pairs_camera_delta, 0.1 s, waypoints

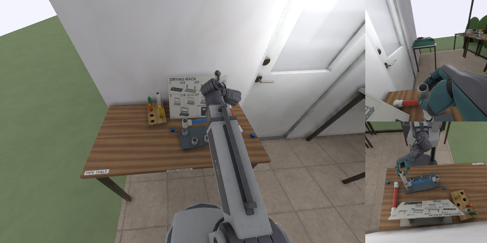R 269 -137 746, 19 -1 98, 96 19 -18, 21, tips 15 30 122, 24 65 123, 6 66 123, -8 28 65, -17 31 57. Base. Camera 747, 0 -67 -74

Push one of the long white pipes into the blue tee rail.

position x=-1 y=+3 z=+4 rotation rx=+0.8 ry=-0.5 rz=+0.0 grip=-14 thumb thumb_x=+2 thumb_y=+15 thumb_z=-5 index index_x=-1 index_y=-7 index_z=-2 middle middle_x=+0 middle_y=-8 middle_z=-3 ring ring_x=+0 ring_y=+0 ring_z=+0 little little_x=+1 little_y=-1 little_z=+2 | base forward=+0 left=+1 turn_left=+0.0
